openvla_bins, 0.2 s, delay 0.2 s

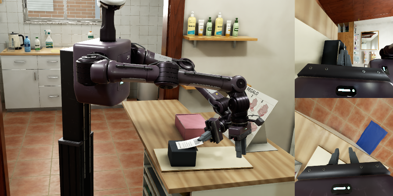R 384 227 1342, 9 98 17, -66 19 -73, 30. L 242 191 1481, -74 41 -54, -28 -91 -30, 0. Base. Camera 1583, 4 -96 -29

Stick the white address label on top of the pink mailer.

128 128 128 128 128 128 70 129 112 123 128 128 127 0 128 128 128
